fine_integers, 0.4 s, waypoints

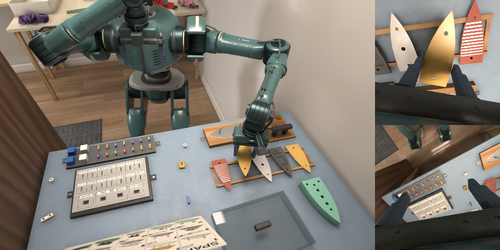R 286 38 338, 0 0 -100, 0 100 0, 110. L 467 399 77, 1 -1 -100, -10 -100 1, 55. Base. Camera 931 204 743, -67 -2 -74, -3 100 0
28569,3809,33845,-1,-31414,-7,11000,46713,39855,7696,31320,-1497,103,5498,0,0,0

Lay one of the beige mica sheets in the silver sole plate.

28563,3835,33893,3,-31418,-15,11000,42725,39334,10944,30482,-7405,24,4918,-19,-30,1
